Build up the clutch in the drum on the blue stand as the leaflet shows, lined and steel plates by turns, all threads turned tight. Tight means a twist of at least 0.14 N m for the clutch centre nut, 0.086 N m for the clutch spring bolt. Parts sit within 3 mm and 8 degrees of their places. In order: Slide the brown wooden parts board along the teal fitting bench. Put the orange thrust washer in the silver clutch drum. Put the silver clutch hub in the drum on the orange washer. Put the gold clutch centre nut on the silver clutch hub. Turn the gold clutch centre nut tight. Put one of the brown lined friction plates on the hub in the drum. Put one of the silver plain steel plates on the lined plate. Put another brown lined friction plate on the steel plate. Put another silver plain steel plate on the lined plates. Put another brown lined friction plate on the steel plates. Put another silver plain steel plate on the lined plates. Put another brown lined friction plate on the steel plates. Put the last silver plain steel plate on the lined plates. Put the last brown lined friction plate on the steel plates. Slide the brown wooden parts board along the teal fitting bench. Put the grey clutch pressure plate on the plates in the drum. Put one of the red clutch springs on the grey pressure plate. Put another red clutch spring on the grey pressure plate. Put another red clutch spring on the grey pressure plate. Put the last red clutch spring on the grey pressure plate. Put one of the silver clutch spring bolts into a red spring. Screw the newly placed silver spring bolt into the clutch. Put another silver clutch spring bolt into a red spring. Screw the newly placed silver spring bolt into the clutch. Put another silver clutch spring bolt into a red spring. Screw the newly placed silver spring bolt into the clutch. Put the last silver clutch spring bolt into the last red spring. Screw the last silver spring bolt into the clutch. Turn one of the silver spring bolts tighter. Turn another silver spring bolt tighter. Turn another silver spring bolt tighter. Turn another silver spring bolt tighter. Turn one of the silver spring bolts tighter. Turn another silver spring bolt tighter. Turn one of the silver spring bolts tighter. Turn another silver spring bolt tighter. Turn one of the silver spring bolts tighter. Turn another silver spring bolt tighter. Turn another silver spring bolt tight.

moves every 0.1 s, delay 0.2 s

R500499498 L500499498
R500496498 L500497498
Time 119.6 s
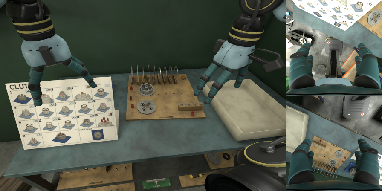C542 R554562327500600500414500449112t519434631i519566631m481566631r481434631e608522275 L449556320500600500586500551112t519566631i519434631m481434631r481566631e416515251 E470542

R500489498e500491501 L500490498e501491501
R499480499e500481501 L499480498e501482501
R499472499e499473502 L499472498e501474501
R499468498e499470501 L499468498e502471501
R500469498e500471501 L500469498e501471501
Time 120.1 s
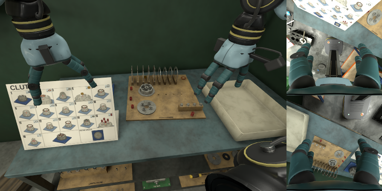C542 R554561327500600500414500449112t519434631i519566631m481566631r481434631e608520275 L449555320500600500586500551112t519566631i519434631m481434631r481566631e417514251 E470542

R500476498e501474501 L500476499e500474501
Re501483501 L500485499
hold
hold
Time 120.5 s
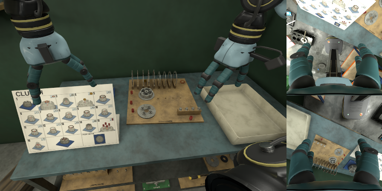C542 R554561327500600500414500449112t519434631i519566631m481566631r481434631e608521275 L449555320500600500586500551112t519566631i519434631m481434631r481566631e417514252 E470542

hold
L499499498
hold
hold
hold
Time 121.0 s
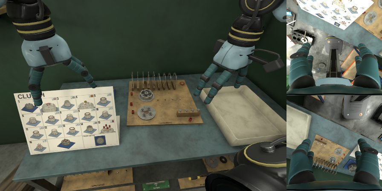C542 R554562327500600500414500449112t519434631i519566631m481566631r481434631e608522275 L449556320500600500586500551112t519566631i519434631m481434631r481566631e416515252 E470542

B500500496
B501500489
B502501482
R500499499 B503501475
B504502468
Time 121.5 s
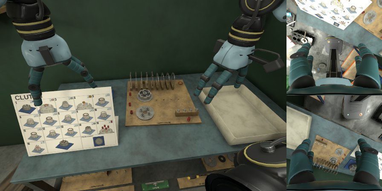C542 R554562327500600500414500449112t519434631i519566631m481566631r481434631e607522276 L449556320500600500586500551112t519566631i519434631m481434631r481566631e416515251 E470542

B504502462
B505502456
B506502450
B506502444
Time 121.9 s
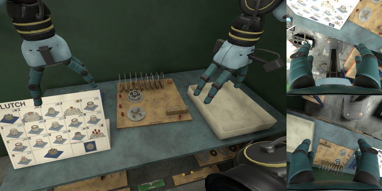C542 R554562328500600500414500449112t519434631i519566631m481566631r481434631e608522275 L449556320500600500586500551112t519566631i519434631m481434631r481566631e417515252 E470542

B506502439
B507502434
B508503429
B508503425
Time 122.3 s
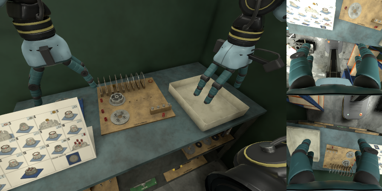C542 R554562328500600500414500449112t519434631i519566631m481566631r481434631e607522277 L449556320500600500586500551112t519566631i519434631m481434631r481566631e416515249 E470542

R499499498 B509503422
B509503419
B509503417
B509503415
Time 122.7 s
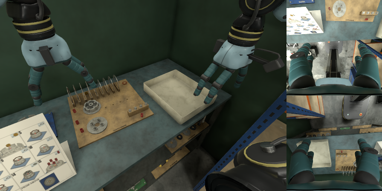C542 R554562327500600500414500449112t519434631i519566631m481566631r481434631e608522275 L449556320500600500586500551112t519566631i519434631m481434631r481566631e417515252 E470542

B510503414
B510503413
B510503413
B510504413
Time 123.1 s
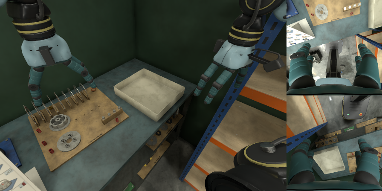C542 R554562327500600500414500449112t519434631i519566631m481566631r481434631e608522275 L449556320500600500586500551112t519566631i519434631m481434631r481566631e416515252 E470542

B509504414
B509503415
B509503418
B509503420
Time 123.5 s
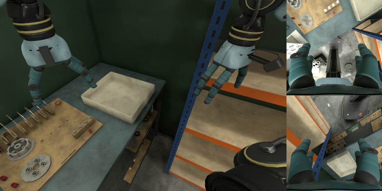C542 R554562327500600500414500449112t519434631i519566631m481566631r481434631e608522275 L449556320500600499586500551112t519566631i519434631m481434631r481566631e417515252 E470542

B509503424
B508502427
B507502431
B507503436
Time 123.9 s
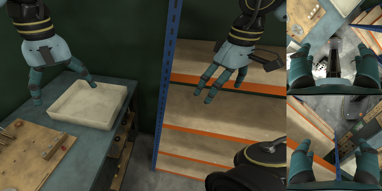C542 R554562327500600500414500449112t519434631i519566631m481566631r481434631e608522275 L449556320500600499586500551112t519566631i519434631m481434631r481566631e417515251 E470542

B507503441
B506502446
B505502452
B505502459
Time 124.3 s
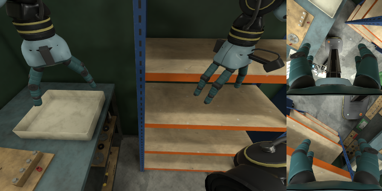C542 R554562327500600500414500449112t519434631i519566631m481566631r481434631e608522275 L449556320500600500586500551112t519566631i519434631m481434631r481566631e416515252 E470542

B504501465
B503501471
B502501478
B502501485
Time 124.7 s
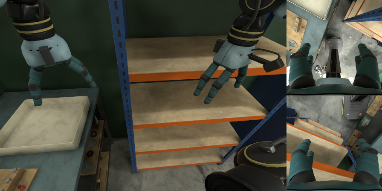C542 R554562327500600500414500449112t519434631i519566631m481566631r481434631e607522275 L449556320500600499586500551112t519566631i519434631m481434631r481566631e416515251 E470542

B501500492
hold
hold
hold
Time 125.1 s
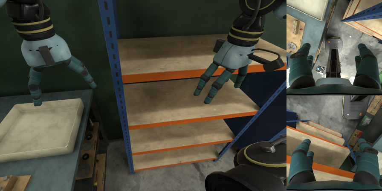C542 R554562327500600500414500449112t519434631i519566631m481566631r481434631e608522275 L449556320500600500586500551112t519566631i519434631m481434631r481566631e417515251 E470542

E501500
E513500
E535500
E565499
E595499
